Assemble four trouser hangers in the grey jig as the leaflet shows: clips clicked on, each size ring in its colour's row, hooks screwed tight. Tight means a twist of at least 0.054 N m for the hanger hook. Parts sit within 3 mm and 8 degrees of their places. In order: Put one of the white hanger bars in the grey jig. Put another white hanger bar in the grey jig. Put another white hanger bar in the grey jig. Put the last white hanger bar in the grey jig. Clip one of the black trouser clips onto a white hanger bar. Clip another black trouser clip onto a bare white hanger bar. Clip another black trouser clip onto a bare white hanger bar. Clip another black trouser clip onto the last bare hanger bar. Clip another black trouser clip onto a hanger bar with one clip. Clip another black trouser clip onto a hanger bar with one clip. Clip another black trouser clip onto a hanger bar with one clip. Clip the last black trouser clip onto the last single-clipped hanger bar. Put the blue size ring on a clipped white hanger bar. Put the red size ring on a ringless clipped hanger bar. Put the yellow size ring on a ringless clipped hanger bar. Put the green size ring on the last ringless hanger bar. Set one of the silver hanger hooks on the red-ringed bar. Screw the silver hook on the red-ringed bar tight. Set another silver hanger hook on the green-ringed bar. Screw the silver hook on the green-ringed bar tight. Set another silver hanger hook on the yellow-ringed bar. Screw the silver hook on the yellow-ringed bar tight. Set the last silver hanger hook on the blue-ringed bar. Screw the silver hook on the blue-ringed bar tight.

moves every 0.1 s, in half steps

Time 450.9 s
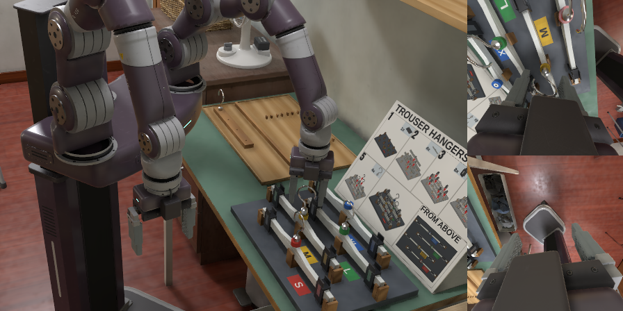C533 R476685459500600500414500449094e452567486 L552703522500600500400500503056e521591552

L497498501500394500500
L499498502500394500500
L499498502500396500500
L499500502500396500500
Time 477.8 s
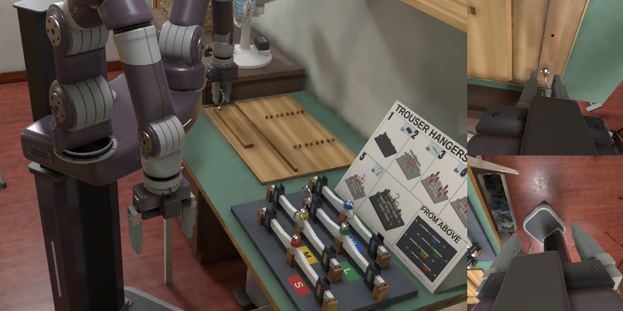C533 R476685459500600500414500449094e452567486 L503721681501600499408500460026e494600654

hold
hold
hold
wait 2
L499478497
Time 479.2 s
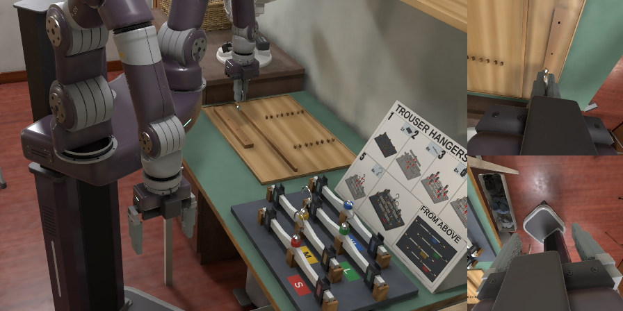C533 R476685459500600500414500449094e452567486 L519706652500600500408500460007e503583634

L555490398
L555488398
Re499500502 L553488397e541484439
L554490395
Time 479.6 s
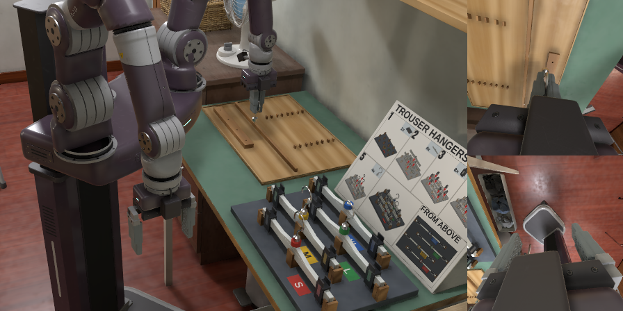C533 R476685459500600500414500449094e452567486 L529704634500600501408500460007e511580621

L555490398496502498500
L555488398
L555488398
L556488396
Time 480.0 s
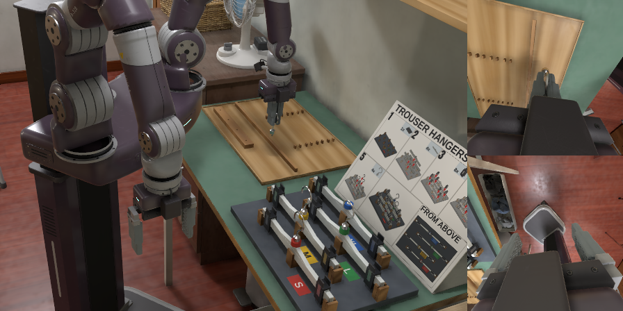C533 R476685459500600500414500449094e452567486 L542701610500600500408500461007e518578606

L555488398
L555488398
L553488397
L553488397
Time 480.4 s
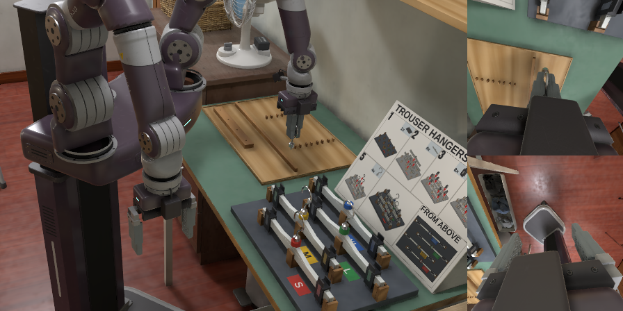C533 R476685459500600500414500449094e452567486 L553699588500600500408500461007e522578592

L555488398
L555488398
L554488399
L552488399
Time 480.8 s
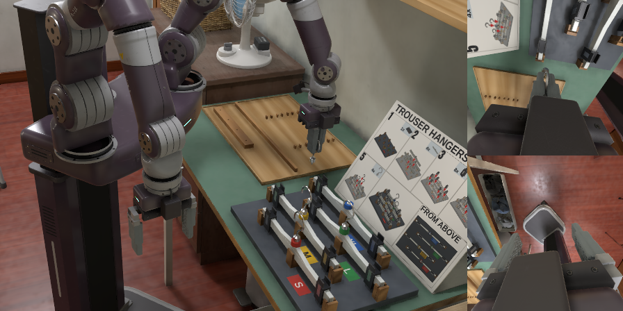C533 R476685459500600500414500449094e452567486 L564697567500600500408500461007e526581580

L554488399
L554488399
L554488399
L553492403
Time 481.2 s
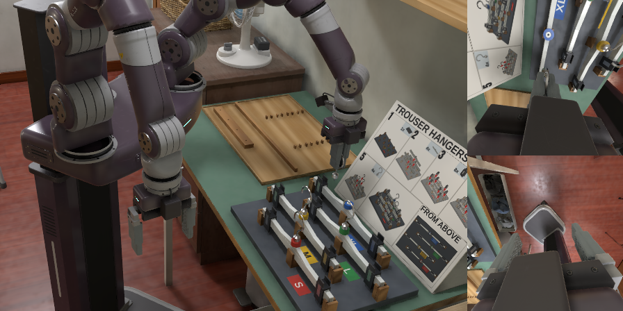C533 R476685459500600500414500449094e452567486 L576694545499600500408499461007e530588569

L548498410
L534508434
L519516463
L509512484
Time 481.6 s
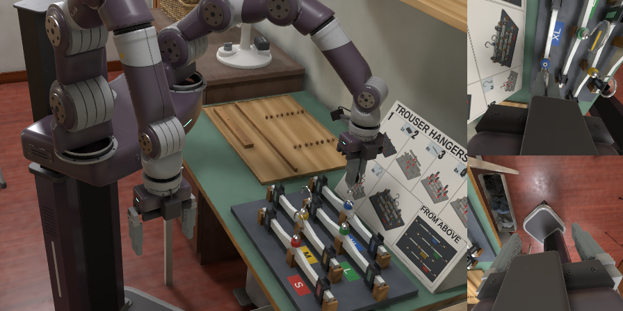C533 R476685459500600500414500449094e452567487 L582697533499600499408499461007e534596561

hold
hold
hold
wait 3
L498498504
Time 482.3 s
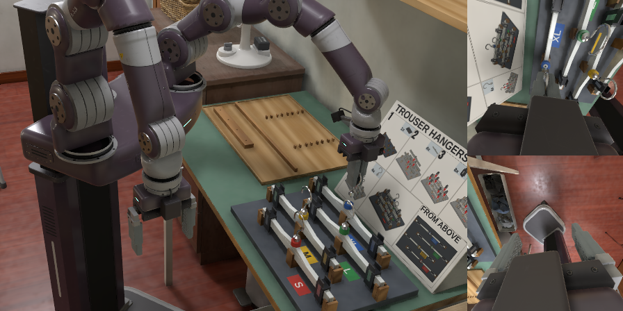C533 R476685459500600500414500449094e452567486 L582697533500600499408499461007e534597561

hold
hold
hold
L497508501
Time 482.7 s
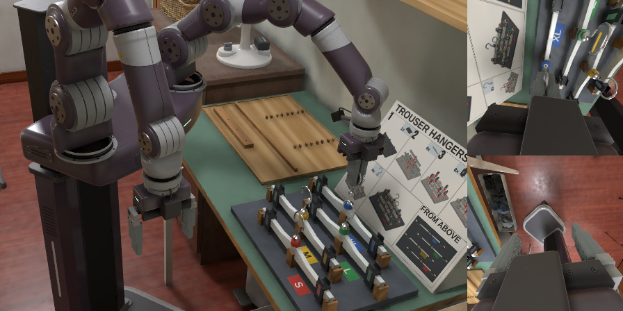C533 R476685459500600500414500449094e452567486 L582697533500600499408500461007e534597561

L496518500502500501500
L496518500
L497514501
L499510502
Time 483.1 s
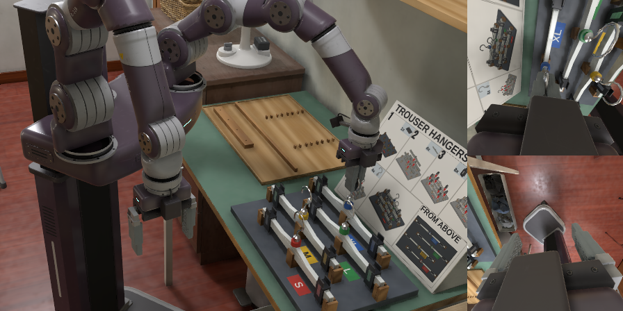C533 R476685459500600500414500449094e452567486 L582701533499600500408499461007e535599560

L499510502
L499508502
L497508501
hold
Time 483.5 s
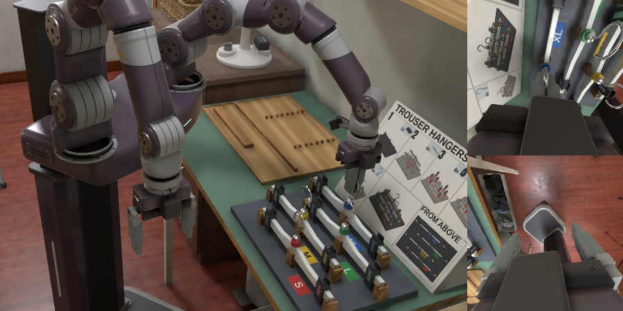C533 R476685459500600500414500449094e452567486 L582703533500600500408500461007e536600560

hold
hold
L500502500500542500500
L500502500500584500500
L498502499500602500500
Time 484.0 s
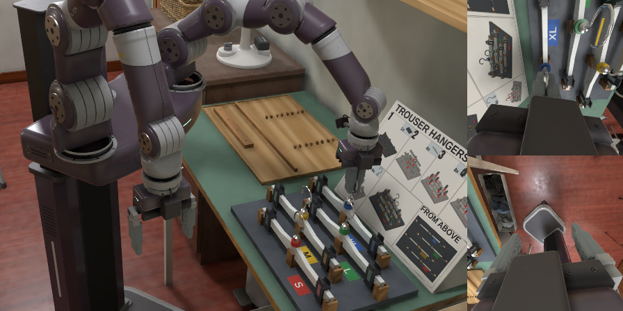C533 R476685459500600500414500449094e452567486 L582703533500600499401499490007e536600560

L498502499500602500500
L498502499500602500500
L498502499500604500500
L498502499501604498500
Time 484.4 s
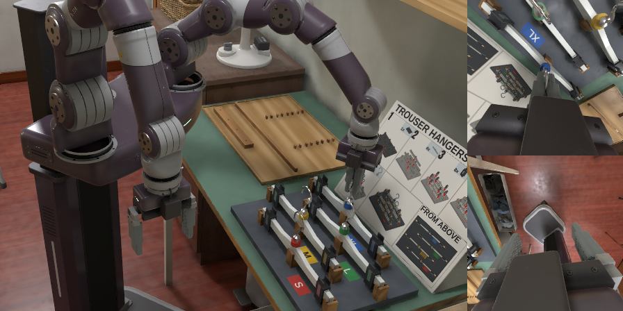C533 R476685459500600500414500449094e452567486 L582703533499600499420500561007e536601560

L498502499501602498500
L497502501500602500500
L497502501500604500500
L497502501500604500500
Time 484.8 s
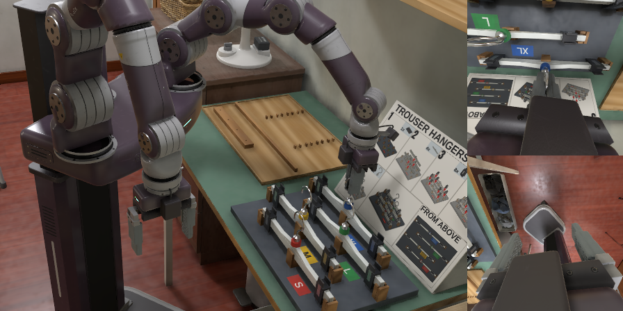C533 R476685459500600500414500449094e452567486 L582703533500600500484500599007e536600560

L497502501500596500540
L499502502500560500540
L499502502500522500540
hold
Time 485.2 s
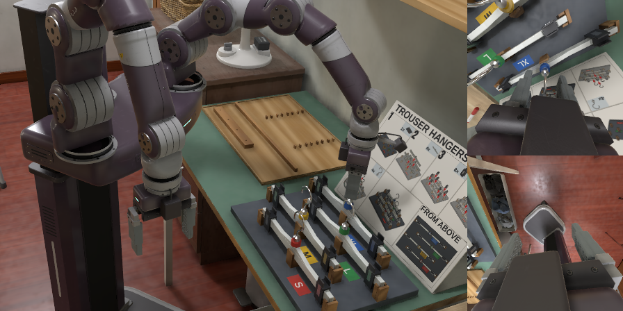C533 R476685459500600500414500449094e452567486 L582703533499600500529500596052e536601560

hold
hold
L497498501500494500500
L497498501500458500500
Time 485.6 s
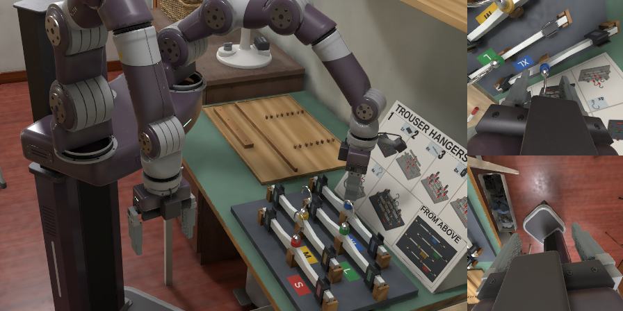C533 R476685459500600500414500449094e452567486 L582703533499600500528500596056e536601560

L500498500500418500500
L500498500500398500500
L499498502500394500500
L497498501500394500500
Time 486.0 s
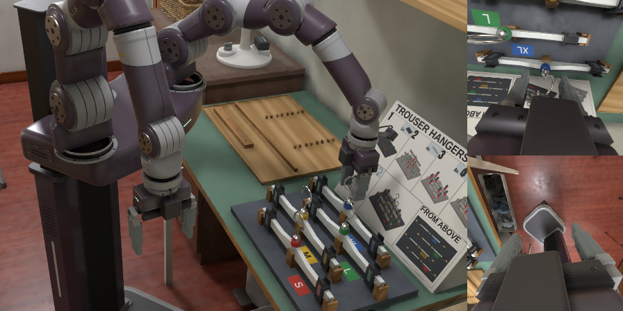C533 R476685459500600500414500449094e452567486 L582703533499600500461500592056e536601560

L497498501500394500500
L499498502500396500500
L499498502500396500500
L499498502500394500500
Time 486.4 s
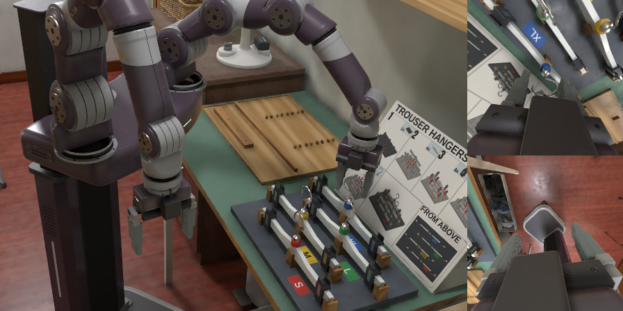C533 R476685459500600500414500449094e452567486 L582703533499600500407499538056e536601560

L497498501500394500500
L497498501500396500500
L497498501500396500500
L499498502500394500500
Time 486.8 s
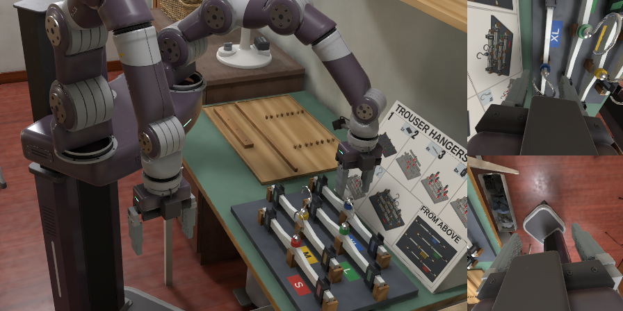C533 R476685459500600500414500449094e452567486 L582703533499600500408499461056e536601560

L499498502500394500500
L499500502500396500500
L497500501500396500500
L497498501500394500500
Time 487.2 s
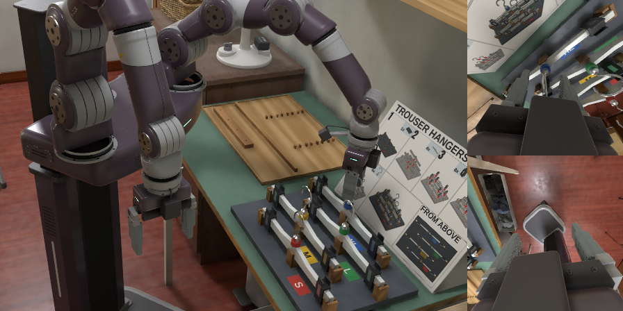C533 R476685459500600500414500449094e452567486 L582703533499600500462500408056e536601560

L497498501500394500500
L499498502500396500500
L499498502500396500500
L499498502498394499500
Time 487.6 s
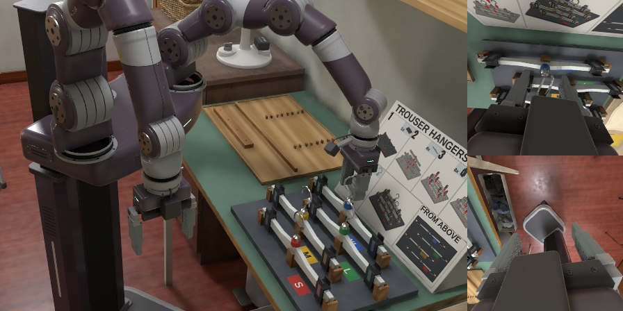C533 R476685459500600500414500449094e452567486 L582703533499600500538500408056e536601560

L497498501498394499500
L497498501500396500500
L497498501500396500500
L499498502500394500500
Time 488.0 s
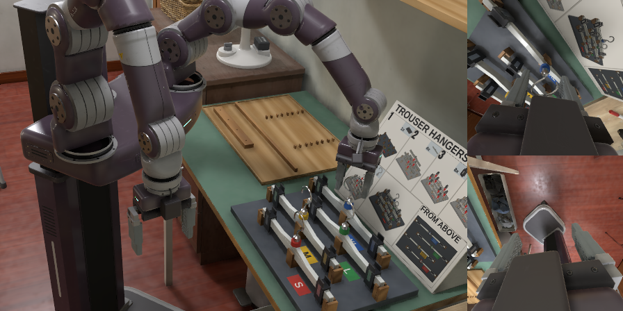C533 R476685459500600500414500449094e452567486 L582703533499600500592501461056e536601560

L499498502500394500500
L500498500500396500500
L497500501500396500500
L497498501500394500500
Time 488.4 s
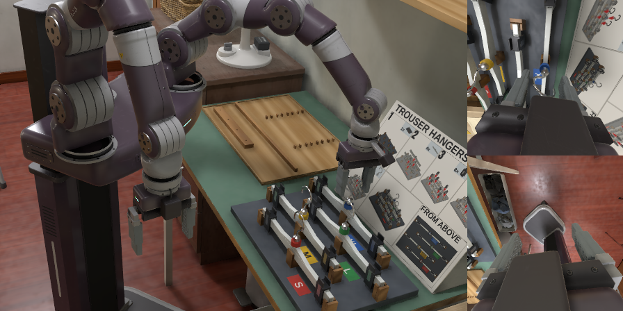C533 R476685459500600500414500449094e452567486 L582703533499600499593501537056e536601560

L497498501500402500500
L499498502501438498500
hold
hold
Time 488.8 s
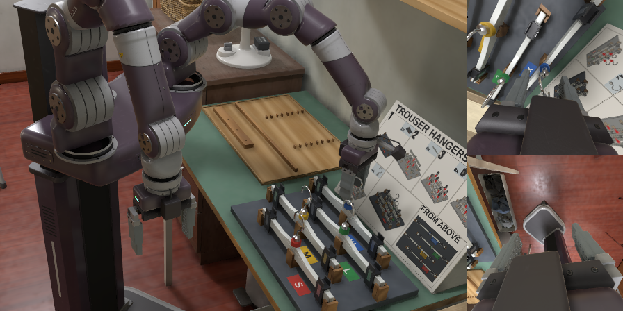C533 R476685459500600500414500449094e452567486 L582703533499600500565501576056e536601560

L497498501500500500460
L497498501500500500460
L499498502498502499462
hold
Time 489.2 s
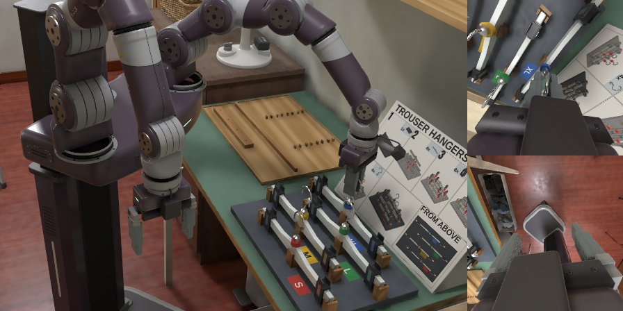C533 R476685459500600500414500449094e452567486 L582703533500600499566501576008e536601560

L500498500500500500500
hold
hold
L497498501
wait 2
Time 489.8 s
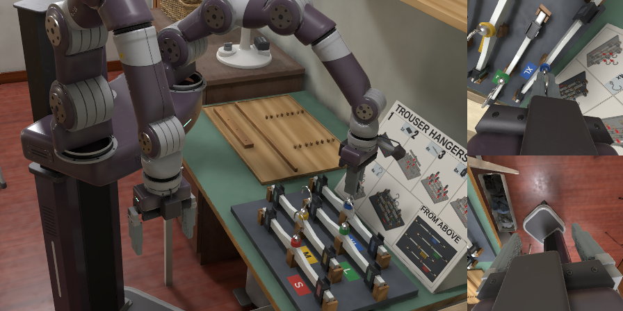C533 R476685459500600500414500449094e452567486 L582703533499600499566501576007e536601560

hold
L499498502500544500500
L499498502500586500500
L497498501500604500500
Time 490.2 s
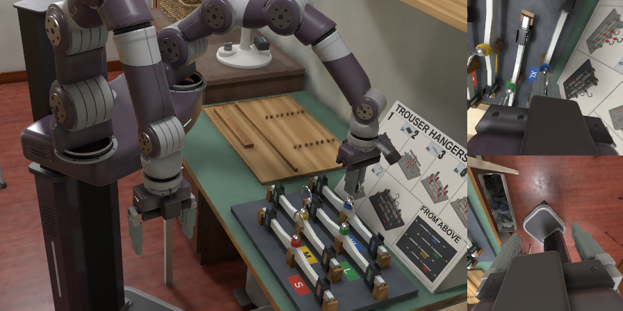C533 R476685459500600500414500449094e452567486 L582703533499600499586501552007e536601560

L497498501500604500500
L497498501500604500500
L499498502500604500500
L499498502500606500500
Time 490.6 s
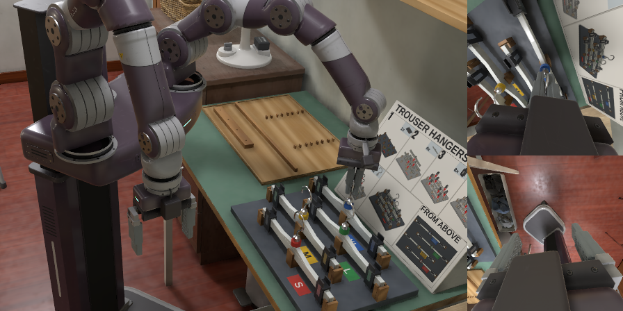C533 R476685459500600500414500449094e452567486 L582703533499600500595500468007e536601560

L500498500500606500500
L498498499500606500500
L497498501500604500500
L499498502500604500500
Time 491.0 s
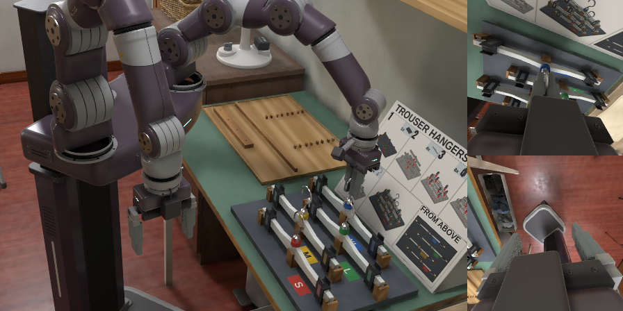C533 R476685459500600500414500449094e452567486 L582703533499600499545500410007e536601560

L499498502500606500500
L499498502500606500500
L497498501500604500500
L497498501500604500500
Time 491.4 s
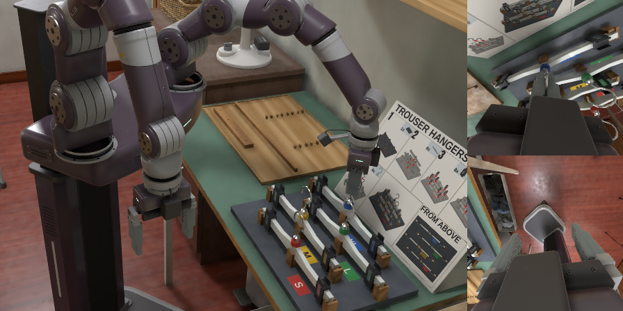C533 R476685459500600500414500449094e452567486 L582703533499600499469499405007e536601560

L499498502500606500500
L499498502500606500500
L499498502500604500500
L497498501501604498500
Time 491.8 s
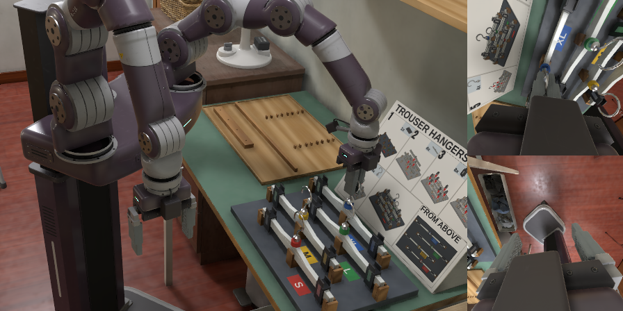C533 R476685459500600500414500449094e452567486 L582703533499600500411499455007e536602560

L497498501501606498500
L498498499500606500500
L500498500500604500500
L499498502498604499500
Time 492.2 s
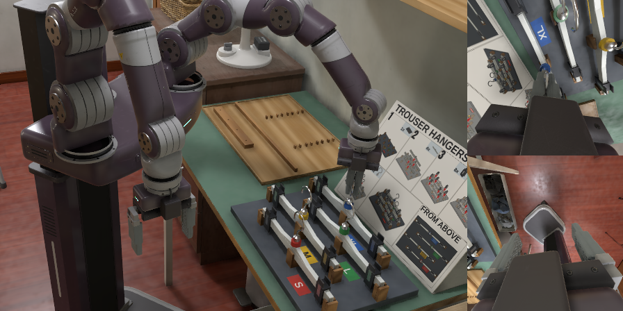C533 R476685459500600500414500449094e452567486 L582703533499600500405499530007e536602560

L499498502498606499500
L499498502500606500500
L497498501500604500500
L497498501500604500500
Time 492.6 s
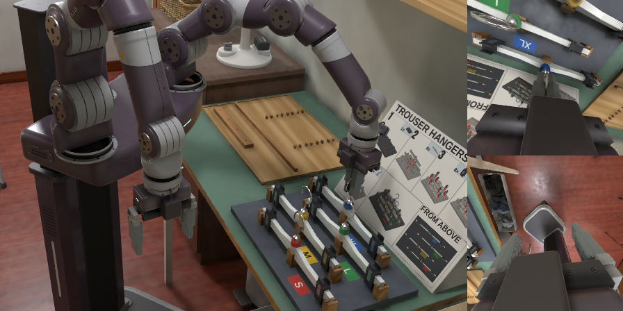C533 R476685459500600500414500449094e452567486 L582704533499600500454500589007e536601560

L500498500500606500500
L500498500500606500500
L497498501498598499540
L497500501498562499540
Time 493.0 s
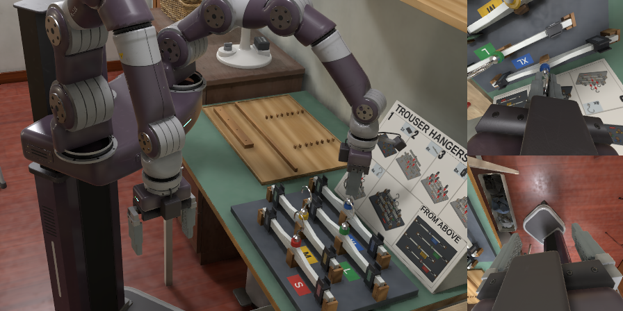C533 R476685459500600500414500449094e452567486 L582704533499600499525501597028e536602560

L499498502500522500540
L499498502500502500513
L499498502500492500500
L497498501500456500500
